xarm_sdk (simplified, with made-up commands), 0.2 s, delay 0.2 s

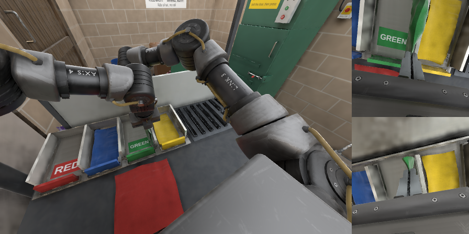R 697 -154 156, 34 -6 -94, -16 -99 0, 2. L 507 -123 157, 34 -6 -94, -16 -99 0, 2. Base. Head -32 43. Camera 121 -43 564, 62 -38 -68, -52 -85 0
right.set_servo_cartesian([696.9, -154.0, 156.4, 179.9, -20.0, -9.3])
right.set_gripper_position(18)
left.set_servo_cartesian([507.0, -123.0, 156.8, -180.0, -20.2, -9.3])
left.set_gripper_position(16)
base.move(0.0, 0.0, 0.0)
head.move(-31.6, 42.9)

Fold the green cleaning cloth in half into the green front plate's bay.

right.set_servo_cartesian([696.9, -154.7, 145.0, 179.9, -20.0, -9.4])
right.set_gripper_position(43)
left.set_servo_cartesian([506.4, -122.7, 145.5, -180.0, -20.2, -9.3])
left.set_gripper_position(0)
head.move(-31.5, 42.9)
